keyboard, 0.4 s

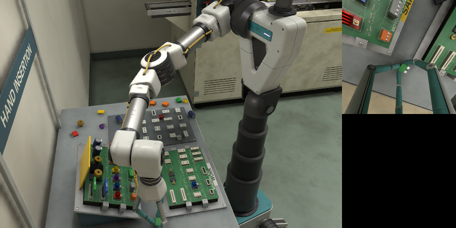R -58 872 574, 1 100 0, 100 -1 8, 19, tips 0 -4 198, 21 12 201, -18 10 201. Base. Camera 892, 0 61 79, 100 1 0

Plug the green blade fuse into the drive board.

> r9 w1 x15
